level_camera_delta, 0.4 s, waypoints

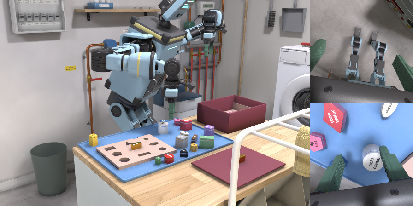R 74 448 1334, 0 100 0, -12 0 -99, 58. L 323 264 1936, 0 100 0, -39 0 -92, 110. Base. Camera 535, 0 29 96, 100 0 0

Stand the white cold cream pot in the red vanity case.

R468513489500512501500 L500500500
